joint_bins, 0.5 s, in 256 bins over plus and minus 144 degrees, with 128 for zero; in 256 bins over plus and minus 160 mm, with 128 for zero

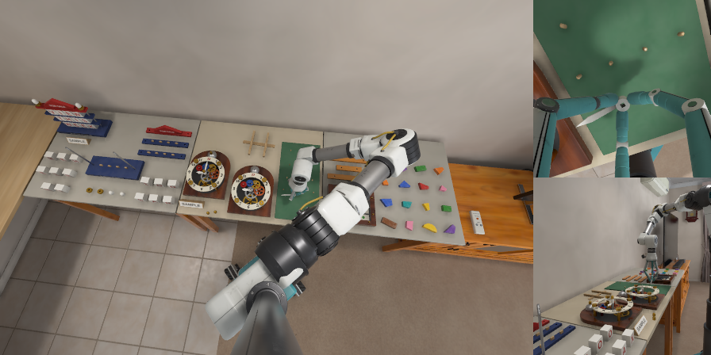R joints 8 92 -53 120 -115 51 45, 230 -398 83, 0 0 -100, -99 13 0, 12, tips 0 -12 199, 12 7 199, -11 6 199. Torso joints 508. Base. Head -39 67. Camera 18 -49 1229, 30 -24 -92, -62 -78 0

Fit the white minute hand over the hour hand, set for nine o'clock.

135 113 135 127 126 148 172 0 128 128 128 128 128 128 128 128 128 128 128 128 128 128 128
